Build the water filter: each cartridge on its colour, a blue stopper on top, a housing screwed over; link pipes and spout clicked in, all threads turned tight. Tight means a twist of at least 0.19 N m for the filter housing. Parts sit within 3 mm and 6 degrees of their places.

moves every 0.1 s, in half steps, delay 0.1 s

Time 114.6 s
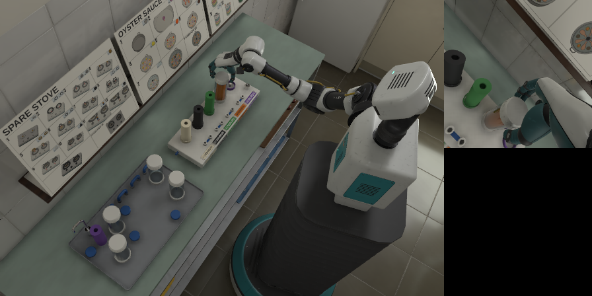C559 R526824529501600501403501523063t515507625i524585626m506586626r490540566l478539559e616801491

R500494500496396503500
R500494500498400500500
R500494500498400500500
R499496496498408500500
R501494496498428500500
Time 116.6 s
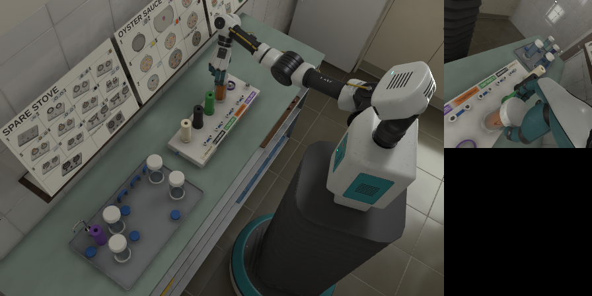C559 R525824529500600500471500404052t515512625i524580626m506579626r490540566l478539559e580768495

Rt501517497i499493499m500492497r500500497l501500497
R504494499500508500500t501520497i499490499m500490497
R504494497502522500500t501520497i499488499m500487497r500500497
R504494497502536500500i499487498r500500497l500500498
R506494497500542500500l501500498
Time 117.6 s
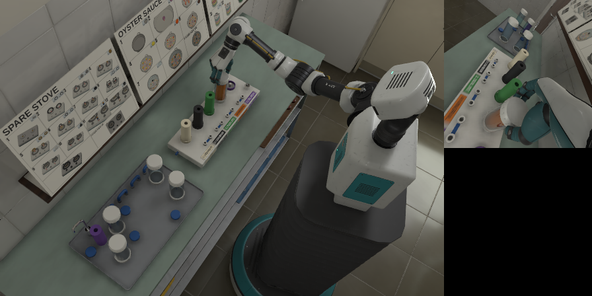C559 R525824530500600500430501429051t515514624i524580625m506580625r490540559l479540554e599786498

R504496497500608500500
R504496497500610500500t501520497r500501499l500501498
R503496495500608502500
R501496496502606502500
R501496496502610500500r499501499
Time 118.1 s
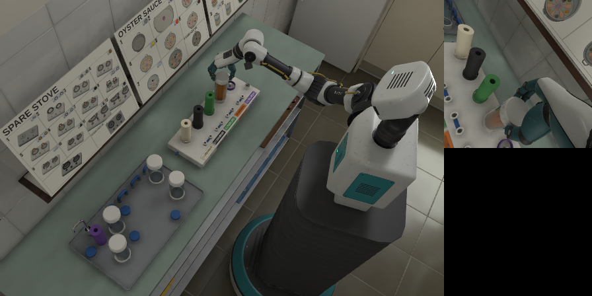C559 R526824530500600499400500509051t516514624i524580625m506579625r490541557l478542551e617799494

R502496498500608500500
R502496498500608500500
R502496498502608500500
R502496498502608498500
R502496498502608498500
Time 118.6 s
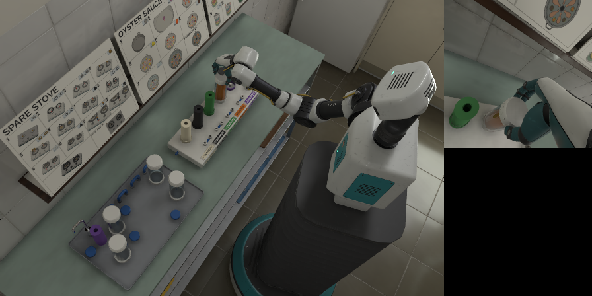C559 R526824530499600499448500585051t516513625i524579625m506579625r490542556l478542550e605808475

R502496498502608498500
R502494498502608498500t504521496i498491499m500489497r500501500
R504494497502600498500t508521497m499489498
R504494497502566500500t512522497
Rt516522497i497491499
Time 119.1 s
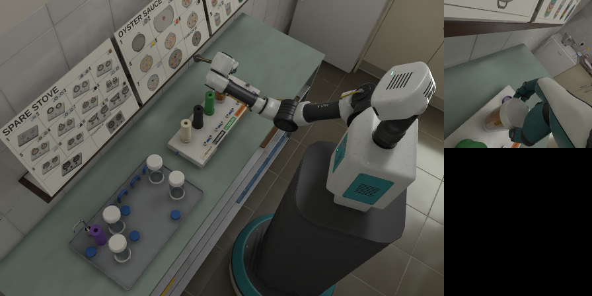C559 R526824530501600500534500594049t506513624i525578625m507578625r490543556l478542550e584799467

Rt517522497
Rt518522497
Rt515521497m500492498
Rt508510500i499496500m500496499
Rt499500500i501500500m500501500
Rt500498500i500502500m500503500
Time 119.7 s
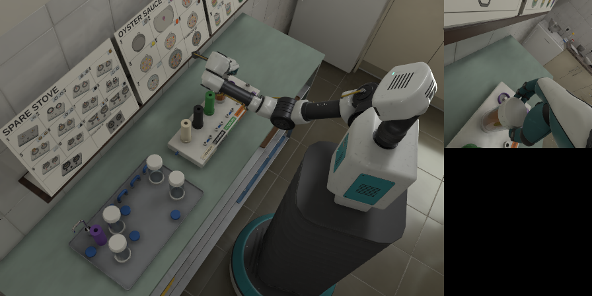C559 R526824529501600500544499590049t507513624i524578625m506577625r490543556l478542550e582797467

Rt500496500i500504500m500504500
Rt504492500i499510500m500510500r500499502l500499502
Rt507492500i499507500m500509500r500497504l500499503
Rt507496501m500506500r500497505l501498506
Rt505500501r500499506l501499503
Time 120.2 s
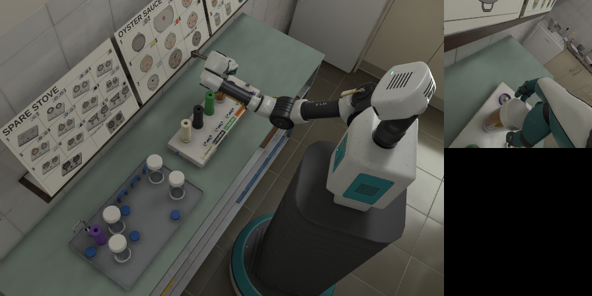C559 R526824530500600500545500589067t511505624i524587625m506587625r490541559l478541553e581797467

R502488498r500500504
R502474498500498500500t502502500r500501503l501498503
R501458496500492500500r500500502
R505448493500484500500r500500502
R523454482500476500500l500500501
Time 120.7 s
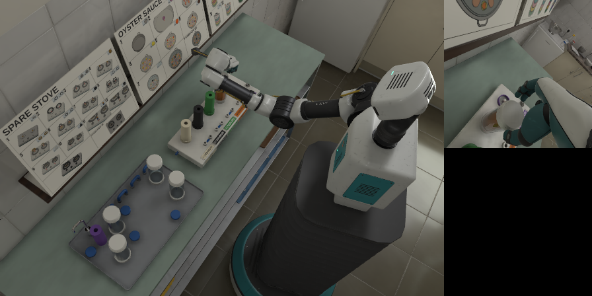C559 R526819529500600500542500591066t515507624i524587625m506588625r490540565l479538558e581796467

R547472468500470500500r500500501l500501501
R565496450500466500500
R566510436500464500500
R543524422500464500500l500500501
R507530410500466500500
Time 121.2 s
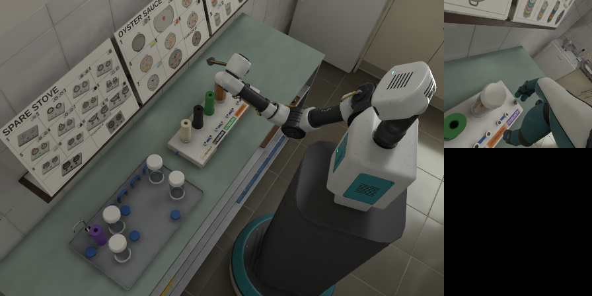C559 R538816519500600500516500599066t515507624i524587625m506588625r490540566l479539559e594807464

R479530412500468498500
R468526418500470498500
R474518442500476500500
R488510464500480500500
R497502484500486500500
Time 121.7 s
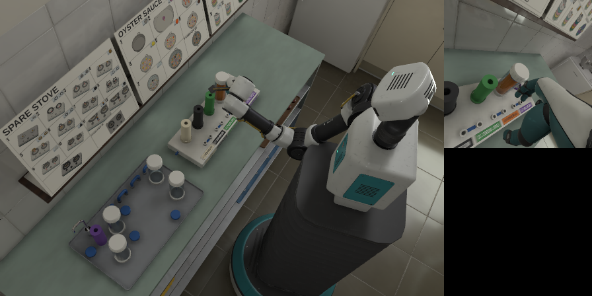C559 R533823501500600500491500600066t515507624i524587625m506588625r490540566l478539560e598814445

hold
R501498496
hold
hold
hold
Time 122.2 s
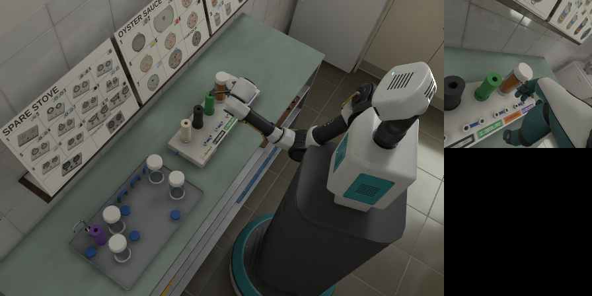C559 R533824500501600500486500599066t515507624i524587625m506588625r490540566l478539560e599814443

hold
B500503501
B502511505
B504522509
B505534514
B506544518
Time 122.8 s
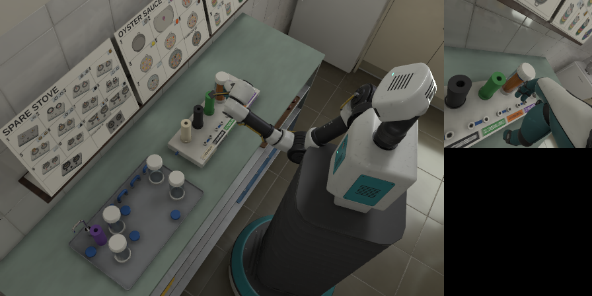C559 R531824496500600500485500599066t515507624i524587625m506588625r490540566l478539560e596814438

B507554522
B508560525
B509565527
B509569529
B509569529
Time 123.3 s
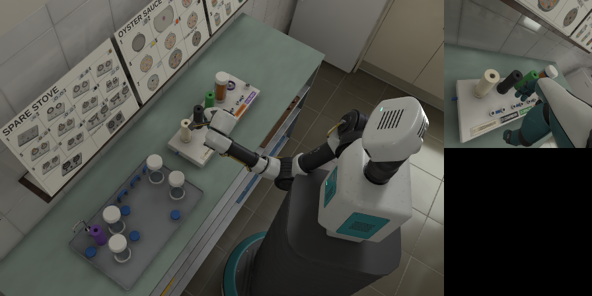C559 R512823460500600500477500597066t515507624i524587625m506588625r490540566l478539560e582814410

B509569528
B509566527
B508561526
B507554523
B506545519
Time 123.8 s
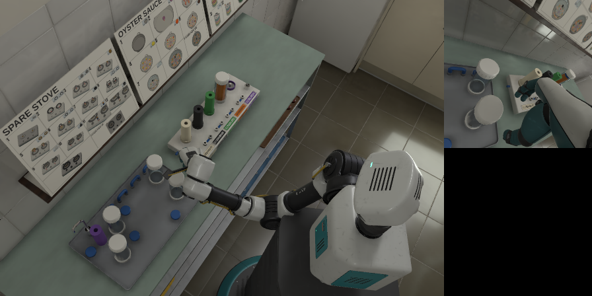C559 R492823417501600501467500594066t515507624i524587625m506588625r490540566l478539560e568814374

B505536515
B504524510
B502513505
hold
hold
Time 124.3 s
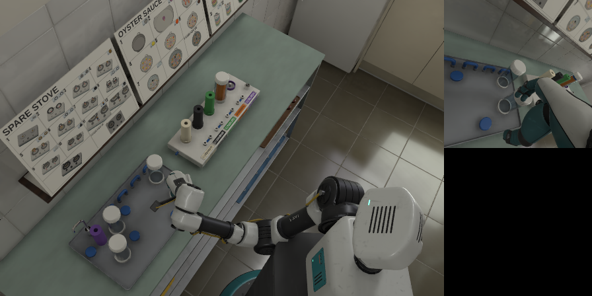C559 R485823395501600501463499593066t515507624i524587625m506588625r490540566l478539560e562814357

hold
hold
hold
R501498494t500501500i500499500m500499500
R499508496t500505500i500494500m500493500
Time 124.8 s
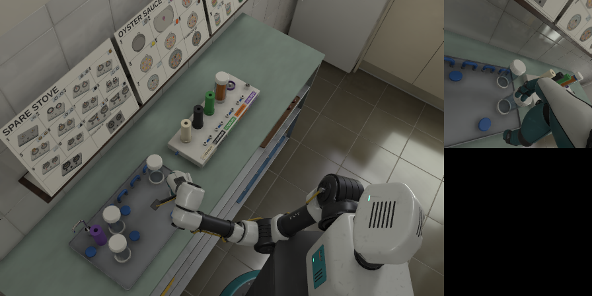C559 R485824396500600500463500593066t515507624i524587625m506588625r490540566l478539560e562814356

R497518496t500506500i500497500m500497500r500500499l500500499
R497512492t500504500i500496500m500496500r501500500l501500500
R498498488t500504500i500495500m500495500r500500501
R500490488t500504500r500500501
R502496489t500504500i500495500m500495500
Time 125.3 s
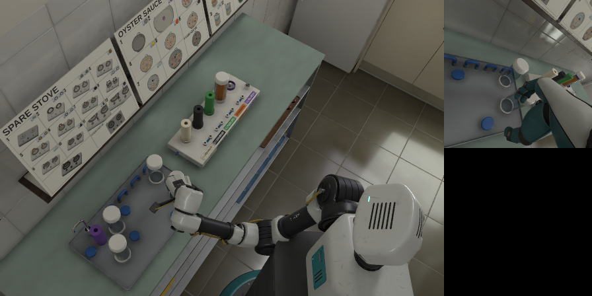C559 R484826395501600500463500593055t515512624i524582625m506582625r491540566l479539560e562814355

R503524493t500501500i500499500m500499500
R503554495t500509499i500495500m500495499r500500498l500501499
R504582497t500502500i500499500m500499500r500500499l499500500
R502596498t500507499i500496499m500496499r500500499l500500499
R502600498t500497500i500501500m500501500r500500501l500500501
